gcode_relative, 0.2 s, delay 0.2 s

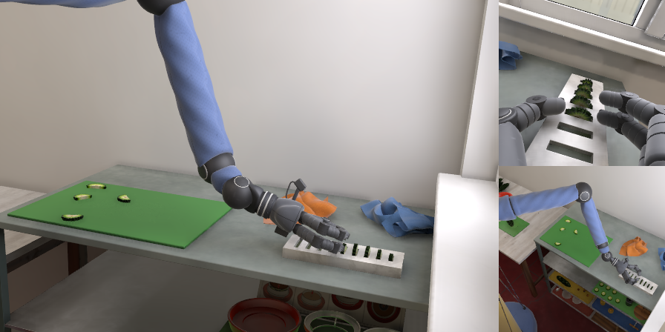R -243 -1106 49, -68 -66 -30, -73 66 19, 44, tips 0 -34 159, 15 33 160, -15 33 160. Base. Camera -1106 -301 515, 82 -51 -26, -52 -85 5

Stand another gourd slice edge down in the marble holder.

G91 G1 X32.3 Y21.2 Z13.1 A4.2 B-5.8 C-0.6 S49.1
